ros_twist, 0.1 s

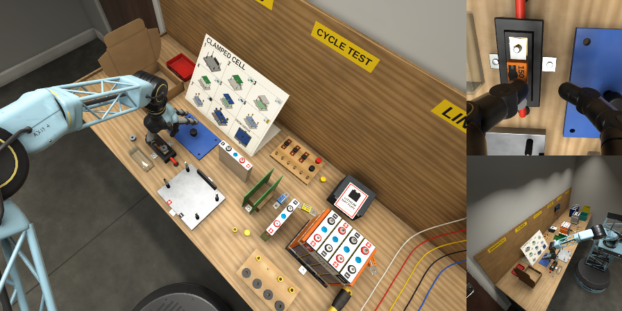R 591 -563 854, 0 1 -100, -1 -100 -1, 33, tips 0 -30 176, 30 125 157, 0 27 178, -30 124 157. Base. Camera 75 -357 1712, 29 -35 -89, -71 -70 4

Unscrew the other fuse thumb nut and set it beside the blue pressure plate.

twist: {linear: {x: -0.003, y: 0.045, z: 0.002}, angular: {x: 0.00, y: 0.00, z: 0.00}}
gripper: {position: 0.033}
thumb: {thumb_x: 0.000, thumb_y: 0.000, thumb_z: 0.000}
index: {index_x: 0.000, index_y: 0.000, index_z: 0.000}
middle: {middle_x: 0.000, middle_y: 0.000, middle_z: 0.000}
ring: {ring_x: 0.000, ring_y: 0.000, ring_z: 0.000}
cmd_vel: {linear: {x: 0.000, y: 0.000}, angular: {z: 0.00}}
